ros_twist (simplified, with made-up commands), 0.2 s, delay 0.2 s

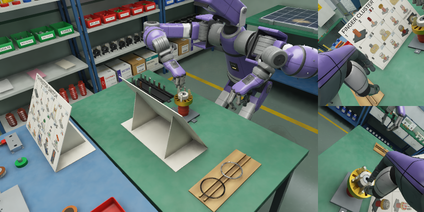R 461 -22 163, 0 1 -100, 3 100 1, 3, tips 15 34 124, 16 57 126, 7 45 63, -10 43 56. L 439 305 204, 1 0 -100, -90 43 -1, 33, tips 15 -22 124, 24 -71 125, 6 -71 125, -10 -40 66. Base. Camera 1175 740 794, -49 -65 -58, -76 64 -7

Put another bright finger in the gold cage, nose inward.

right_twist: {linear: {x: 0.001, y: 0.000, z: -0.011}, angular: {x: 0.00, y: 0.00, z: 0.00}}
right_gripper: {position: 0.006}
right_thumb: {thumb_x: -0.001, thumb_y: -0.011, thumb_z: 0.001}
right_index: {index_x: -0.001, index_y: 0.014, index_z: 0.001}
right_middle: {middle_x: 0.000, middle_y: 0.000, middle_z: 0.000}
right_ring: {ring_x: 0.000, ring_y: 0.000, ring_z: 0.000}
left_twist: {linear: {x: 0.000, y: 0.000, z: 0.000}, angular: {x: 0.00, y: 0.00, z: 0.00}}
left_gripper: {position: 0.034}
left_thumb: {thumb_x: 0.000, thumb_y: 0.000, thumb_z: 0.000}
left_index: {index_x: 0.000, index_y: 0.000, index_z: 0.000}
left_middle: {middle_x: 0.000, middle_y: 0.000, middle_z: 0.000}
left_ring: {ring_x: 0.000, ring_y: 0.000, ring_z: 0.000}
cmd_vel: {linear: {x: 0.000, y: 0.000}, angular: {z: 0.00}}
